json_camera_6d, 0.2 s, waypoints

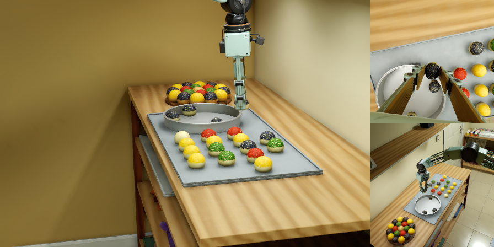R 191 -79 2117, 8 95 29, -14 30 -94, 44. Base. Camera 630, -2 -96 -28
{"arm": {"position": [0.191, -0.079, 2.117], "rotation": [0.987, -0.031, -0.156, -0.140, 0.299, -0.944], "gripper": 0.044}, "base": [0.000, 0.000, 0.000]}

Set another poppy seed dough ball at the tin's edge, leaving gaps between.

{"arm": {"position": [0.177, -0.089, 2.165], "rotation": [0.993, -0.040, -0.113, -0.096, 0.304, -0.948], "gripper": 0.044}, "base": [0.000, 0.000, 0.000]}
